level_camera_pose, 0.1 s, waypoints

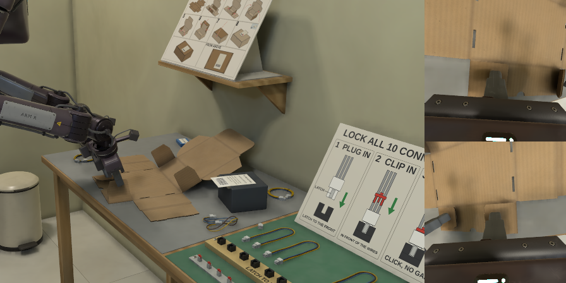R -259 596 1475, 20 90 39, 40 29 -87, 0. L -320 627 1616, 43 90 -9, 40 -28 -88, 0. Base. Camera 1452, 1 30 95, 100 -3 0
R435649619520590539540529413000 L420657654543590491540472412000 B500500500

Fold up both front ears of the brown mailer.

R434658622521590538540528412000 L419659654542590491540473412000
